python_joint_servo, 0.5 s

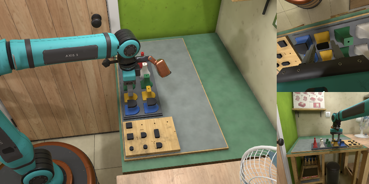R joints -17 -11 111 0 80 15, 520 139 79, 0 0 -100, -3 100 0, 47. Base. Camera 520 -623 823, 3 70 -71, 100 -8 -4
arm.servo_j([-0.293, -0.196, 1.936, 0.001, 1.397, 0.267])
arm.gripper.move(0.047)
base.move(0.000, 0.000, 0.000)

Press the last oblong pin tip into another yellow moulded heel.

arm.servo_j([-0.262, -0.196, 1.894, 0.002, 1.438, 0.236])
